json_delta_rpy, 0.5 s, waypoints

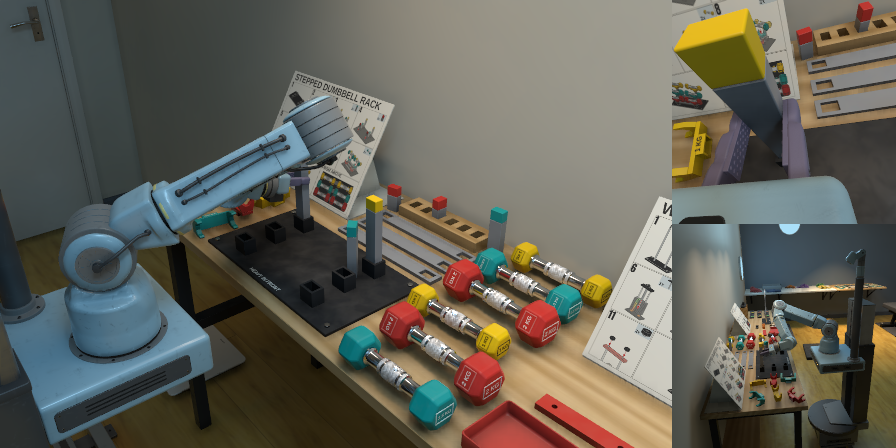R 567 150 142, 97 1 -24, 1 -100 0, 29. Base. Camera -183 -962 745, 53 70 -47, 79 -61 -2

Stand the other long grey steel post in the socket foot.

{"arm": {"position": {"x": 0.1, "y": -0.2, "z": -26.6}, "rotation": {"roll": 0.2, "pitch": -0.2, "yaw": 0.1}, "grip": 0.01}}
